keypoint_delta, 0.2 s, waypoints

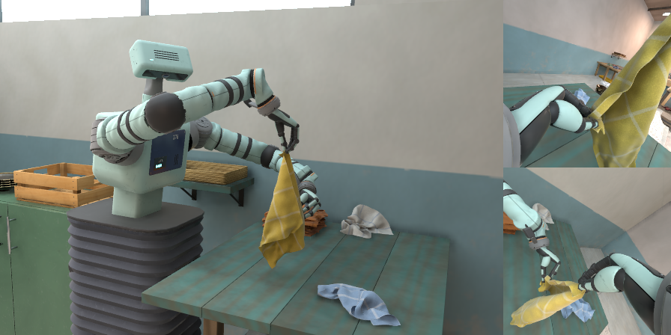R 98 158 1286, 0 100 0, 98 0 18, 0, tips 14 41 104, 18 47 105, 3 42 105. L 150 357 1337, -58 48 -66, -75 0 66, 0, tips 12 -32 105, 17 -41 105, 4 -39 106. Base. Camera 1324, 0 16 99, 100 -3 0

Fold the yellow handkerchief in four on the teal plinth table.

R498503498500499501500499501t500509497i499495498m501497498 L498489507504513506511513501t501488496i499507497m500503498 B500500500
